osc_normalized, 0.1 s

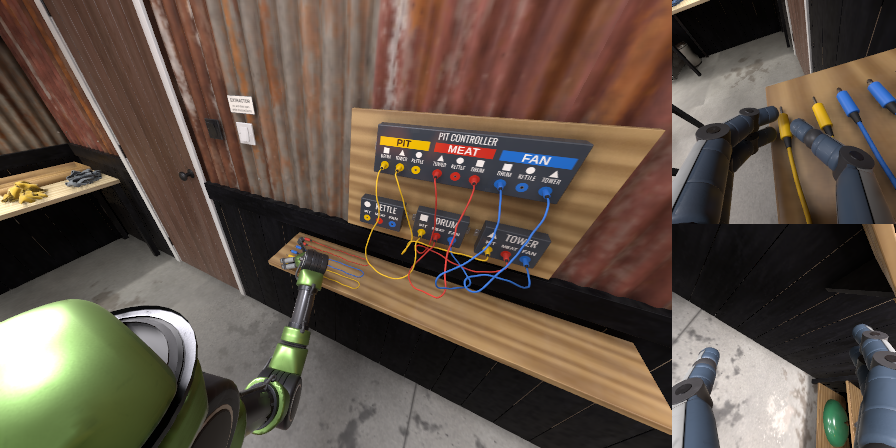R 383 -244 737, 85 -24 -47, 23 -63 74, 126, tips 0 -75 146, 12 74 147, -12 74 147. L 608 519 878, 2 87 -50, 93 -20 -31, 12, tips 0 15 146, 12 -14 147, -12 -14 147. Base. Head 27 34. Camera 111 41 1515, 73 38 -57, 46 -89 0

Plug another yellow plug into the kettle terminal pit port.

[0.000, 0.000, 0.000, 0.000, 0.000, 0.000, -1.00, 0.000, 0.000, 0.000, 0.000, 0.000, 0.000, 0.000, 0.000, 0.000, -0.017, 0.000, -0.003, 0.011, -0.047, -0.010, 0.82, 0.000, 0.000, 0.000, 0.000, 0.000, 0.000, 0.000, 0.000, 0.000, 0.000, 0.000, 0.000, 0.000, 0.000]
